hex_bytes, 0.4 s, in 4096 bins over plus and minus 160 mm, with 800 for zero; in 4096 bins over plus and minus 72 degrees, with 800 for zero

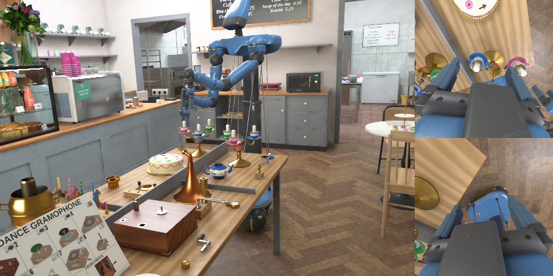R -204 519 2748, -4 100 -4, -38 2 93, 94. L -154 319 2349, -10 99 -7, -53 1 85, 94. Base. Camera 709, -1 23 97, 100 5 0

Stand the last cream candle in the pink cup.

done
